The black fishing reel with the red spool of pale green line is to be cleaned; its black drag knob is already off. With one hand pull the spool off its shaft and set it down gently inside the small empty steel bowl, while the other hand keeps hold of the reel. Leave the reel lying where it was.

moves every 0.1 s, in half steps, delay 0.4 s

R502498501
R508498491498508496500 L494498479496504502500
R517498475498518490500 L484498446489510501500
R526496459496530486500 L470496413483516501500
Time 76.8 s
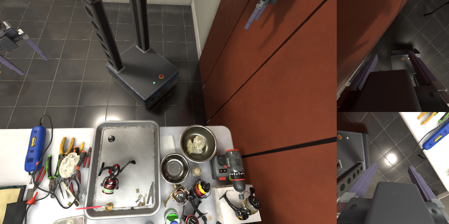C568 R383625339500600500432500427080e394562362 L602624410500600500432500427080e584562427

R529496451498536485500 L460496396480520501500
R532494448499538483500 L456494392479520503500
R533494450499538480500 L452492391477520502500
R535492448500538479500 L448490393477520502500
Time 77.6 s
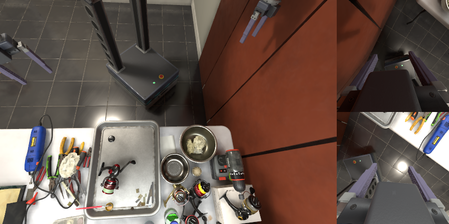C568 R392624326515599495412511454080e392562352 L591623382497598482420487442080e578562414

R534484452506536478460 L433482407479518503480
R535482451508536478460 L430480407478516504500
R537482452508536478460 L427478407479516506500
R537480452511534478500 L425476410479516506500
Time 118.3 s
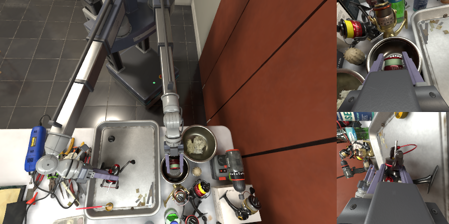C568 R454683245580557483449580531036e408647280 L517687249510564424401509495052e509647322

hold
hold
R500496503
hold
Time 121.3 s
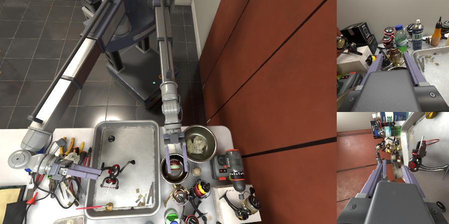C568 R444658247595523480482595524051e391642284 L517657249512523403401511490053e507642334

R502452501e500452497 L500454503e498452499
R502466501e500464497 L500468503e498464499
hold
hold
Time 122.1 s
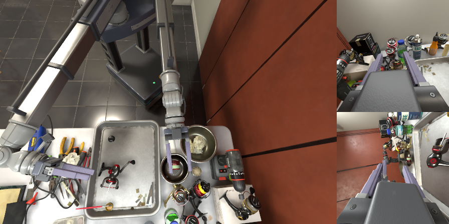C568 R444642247595523480482595524051e391627284 L517641249512523403401511490053e508627334

hold
hold
hold
hold
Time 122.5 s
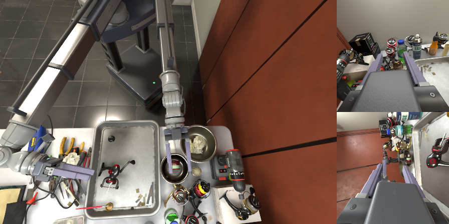C568 R444642247595523480482595524051e391627284 L517642249512523403401511490053e508627334

hold
hold
hold
hold
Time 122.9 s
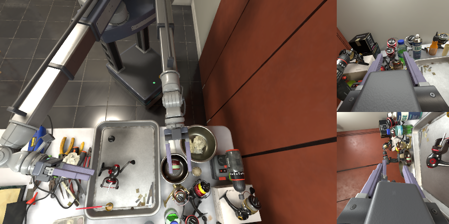C568 R444642247595523480482595524051e391627284 L517642249512523403401511490053e508627334

done
